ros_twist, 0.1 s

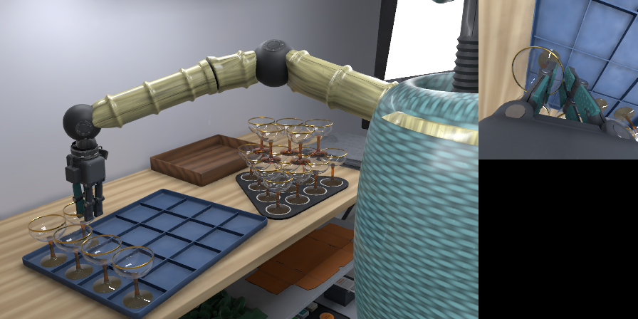R 838 240 110, 10 1 -99, -98 -15 -10, 17. Camera -215 770 631, 66 -67 -34, -72 -69 -3

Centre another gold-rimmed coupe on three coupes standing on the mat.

twist: {linear: {x: 0.000, y: 0.000, z: 0.000}, angular: {x: 0.00, y: 0.00, z: 0.00}}
gripper: {position: 0.000}
